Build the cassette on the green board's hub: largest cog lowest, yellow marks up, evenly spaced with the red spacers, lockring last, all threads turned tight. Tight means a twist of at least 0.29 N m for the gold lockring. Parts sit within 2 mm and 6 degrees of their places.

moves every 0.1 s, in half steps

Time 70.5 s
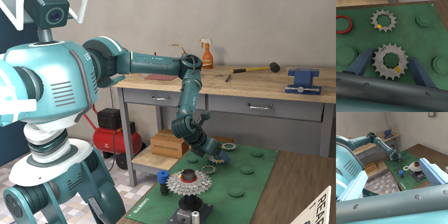C520 R427534392572520567567506426110e372594373 L534627494555572542560500420073e515555538

L500500500
L500498500
L500490500
L499480498500504500500
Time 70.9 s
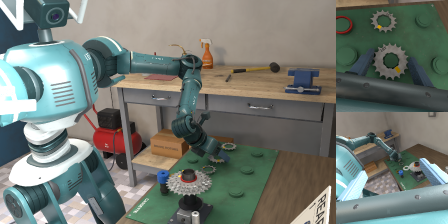C520 R427534392572520567567506426110e372594373 L534627494555572542560500420072e515555538

L497466491500512500500
L493452483498522499500
L488442471499534498500
L484442457499546498500
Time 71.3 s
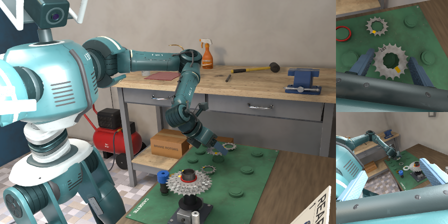C520 R427534392572520567567506426110e372594373 L533619491560572534550499413072e515550541

L480444444496552499500
L476448434496556499500
L472454427496558499500e502466501
L469460422496560499500e501468498
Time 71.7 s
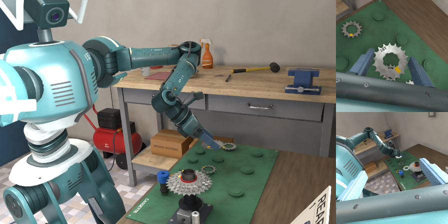C520 R427534392572520567567506426110e372594373 L528607478569572505511497401072e515542542

L469464422496560501500e499468502
L469468422496558501500
L468472419496558501500
L467476417496560501500
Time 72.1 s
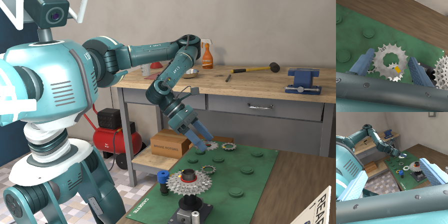C520 R427534392572520567567506426110e372594373 L521598459562572469462493408072e515537541

L469478415495560503500
L469480415495558503500
L467484415497558503500
L467486417497558503500
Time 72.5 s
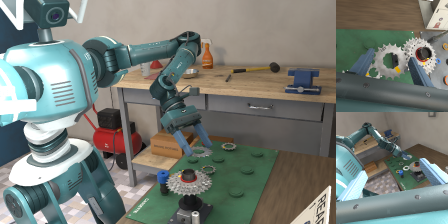C520 R427534392572520567567506426110e372594373 L514595442544572446429490430072e515533539

L469490422496554505500
L473496429499548504500
L477500437499538504500
L481502446497526503500
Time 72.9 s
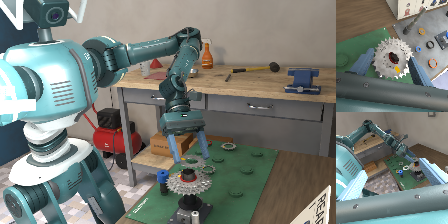C520 R427534392572520567567506426110e372594373 L508593426518572433408487462072e516530531

L488504465498514501500
L493506481
L497504491
hold
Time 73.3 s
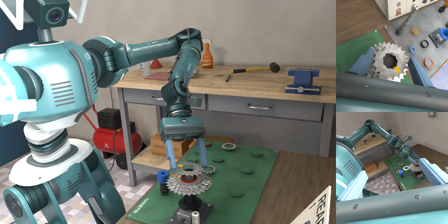C520 R427534392572520567567506426110e372594373 L505594419511571431405486471072e515530526

hold
hold
L501502502
L501508502502502501500
L501510502
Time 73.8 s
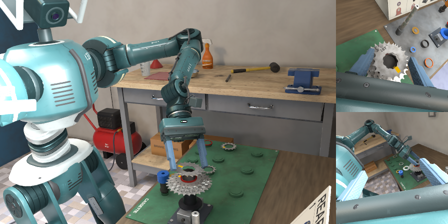C520 R427534392572520567567506426110e372594373 L505595419510572431405486471072e516530526

L502506501
L500504500
hold
L498502499
